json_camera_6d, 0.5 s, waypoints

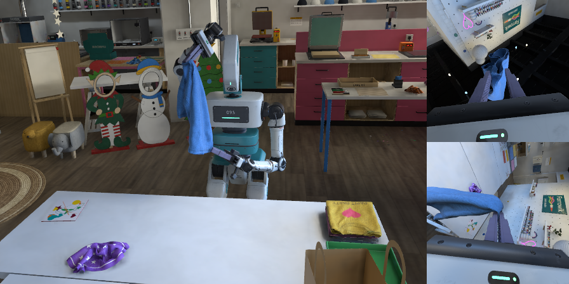R -123 -364 1804, -50 71 -49, -46 -70 -54, 4. L -11 34 1940, -75 -35 -56, 48 29 -83, 39. Base. Camera 1725, -4 -93 -35
{"right": {"position": [-0.123, -0.364, 1.804], "rotation": [0.728, 0.042, -0.684, -0.464, -0.704, -0.538], "gripper": 0.004}, "left": {"position": [-0.011, 0.034, 1.940], "rotation": [-0.453, 0.890, 0.049, 0.482, 0.291, -0.826], "gripper": 0.039}, "base": [0.000, 0.000, 0.000]}

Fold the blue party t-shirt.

{"right": {"position": [-0.123, -0.365, 1.804], "rotation": [0.728, 0.041, -0.685, -0.465, -0.704, -0.536], "gripper": 0.000}, "left": {"position": [-0.011, 0.033, 1.940], "rotation": [-0.451, 0.891, 0.049, 0.483, 0.290, -0.826], "gripper": 0.020}, "base": [0.000, 0.000, 0.000]}
